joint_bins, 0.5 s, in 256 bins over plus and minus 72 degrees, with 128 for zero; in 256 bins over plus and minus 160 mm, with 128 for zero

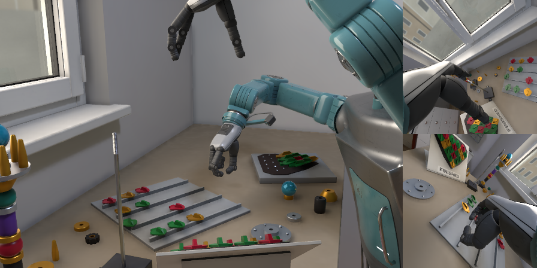R joints 126 65 -94 132 85 -52 26, 505 -151 83, 3 10 -99, 69 72 9, 9, tips 17 30 106, 18 64 108, 6 43 74. L joints 159 16 -80 66 94 -105 52, 561 87 415, 0 0 -100, -100 0 0, 96, tips 15 12 123, 21 -106 124, 4 -106 125. Torso joints 82. Base. Camera 618 846 464, -5 -96 -26, -100 6 -1

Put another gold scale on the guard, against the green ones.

122 90 124 102 100 124 168 24 128 128 128 128 128 128 128 128 128 128 128 128 128 128 128 128 255 128 128 128 128 128 128 128 128 128 128 128 128 128
